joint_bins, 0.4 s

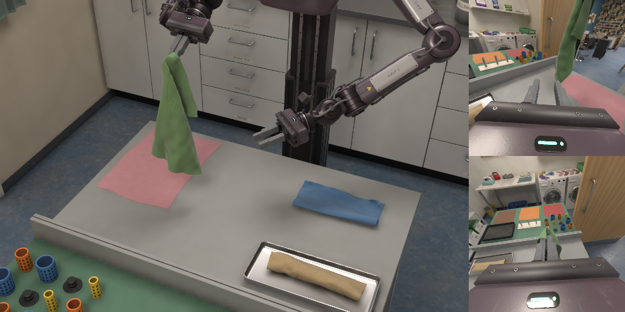R joints 28 28 -24 123 -27 -81 64, 595 -151 1311, 88 -6 -47, -7 -100 0, 2. L joints 29 52 -76 99 17 4 49, 533 66 1068, 69 -69 -20, -71 -71 0, 30. Torso joints 944. Base. Camera 1770 570 2069, -71 -33 -62, -42 91 -1

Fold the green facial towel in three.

128 128 128 128 128 128 128 0 128 128 128 128 128 128 128 69 128 128 128 128
